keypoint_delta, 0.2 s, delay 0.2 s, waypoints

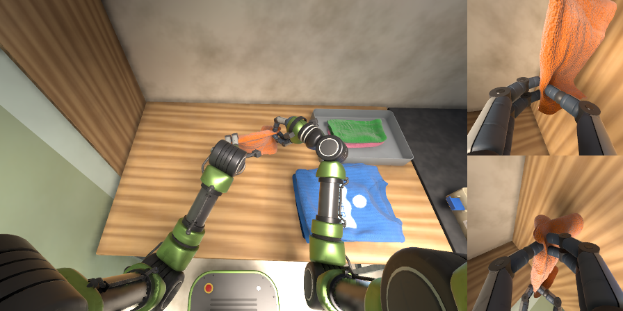R 155 642 510, -39 76 53, 44 65 -62, 2, tips 0 -10 142, 12 10 144, -12 9 144. L 1 642 462, 0 47 88, 20 87 -46, 3, tips 0 8 142, 12 -14 146, -12 -9 145. Base. Head 0 57. Camera 860, 0 84 54, 100 0 0

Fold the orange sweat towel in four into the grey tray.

R526501533511481526503478533t500516492i500489496m500489495 L532492552490495503495502499t500487493i500517493m500512495 B500500500
